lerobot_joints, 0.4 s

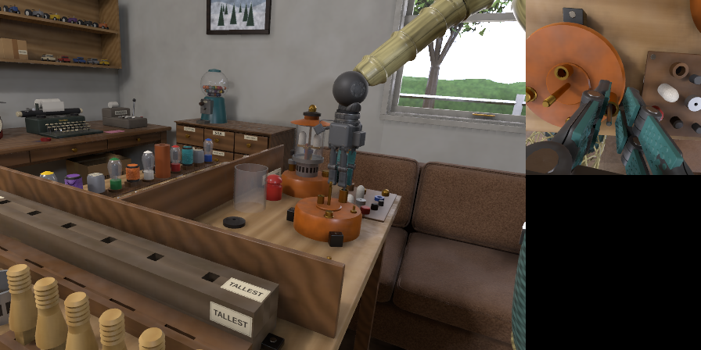R joints 146 22 33 120 -47 -50 53, 609 -101 115, -1 0 -100, 4 -100 0, 18. Torso joints 507. Camera 170 701 358, 64 -72 -27, -73 -68 5
{"j1.pos": 146.1, "j2.pos": 21.8, "j3.pos": 32.9, "j4.pos": 120.2, "j5.pos": -47.2, "j6.pos": -50.0, "j7.pos": 52.6, "grip.pos": 16, "t1.pos": 507.0}

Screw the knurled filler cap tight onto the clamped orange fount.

{"j1.pos": 147.7, "j2.pos": 25.0, "j3.pos": 36.6, "j4.pos": 118.4, "j5.pos": -46.4, "j6.pos": -56.8, "j7.pos": 42.6, "grip.pos": 16, "t1.pos": 507.2}
